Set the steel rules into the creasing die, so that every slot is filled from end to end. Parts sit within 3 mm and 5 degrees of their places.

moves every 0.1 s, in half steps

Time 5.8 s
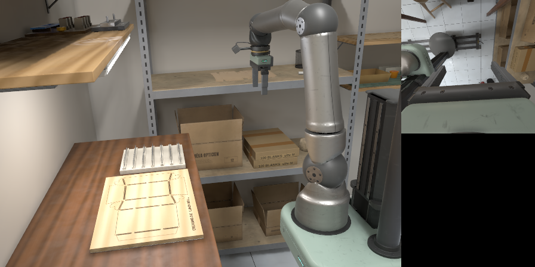C521 R552582567500600500488500599110e573518479

hold
B500495500
B500483500
B500467500
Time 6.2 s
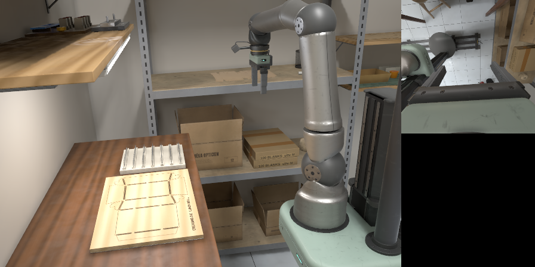C521 R551582571500600500488500599110e573518482

B500454499
B500448499
B500448499
B500453500
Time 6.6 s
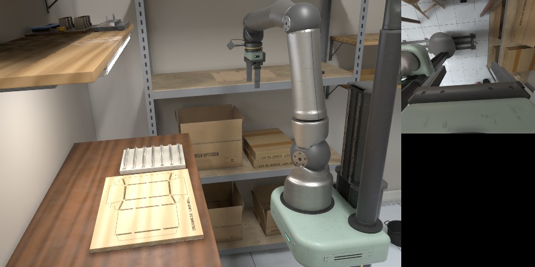C521 R549582594500600500489500599110e570518503

B500463500
B500479500
hold
hold
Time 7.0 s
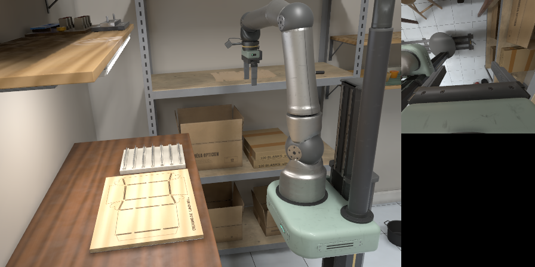C521 R548582602500600500489500599110e569518514

hold
hold
hold
R491506496500506500460
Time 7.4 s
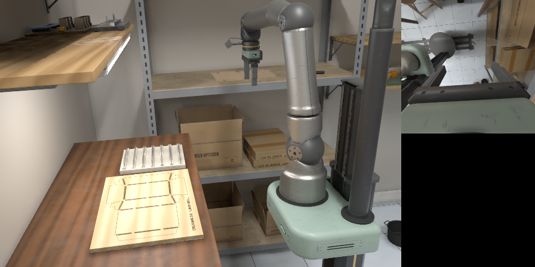C521 R548582601500600500489500599106e569518514

R478514489500512500460
R461524479500522500460
R445534470500534500460
R428546459500542500460
